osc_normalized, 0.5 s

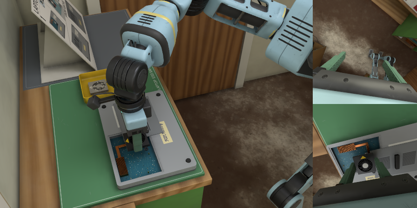R 581 -360 68, 0 1 -100, -33 -94 -1, 55. L 351 326 200, 0 0 -100, 0 -100 0, 110. Base. Camera 840 121 716, -40 -59 -70, -81 58 -2

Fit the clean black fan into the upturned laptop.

[0.136, 0.237, -0.100, 0.000, 0.000, 0.000, 0.20, 0.000, 0.000, 0.000, 0.000, 0.000, 0.000, -1.00, 0.000, 0.000, 0.000]
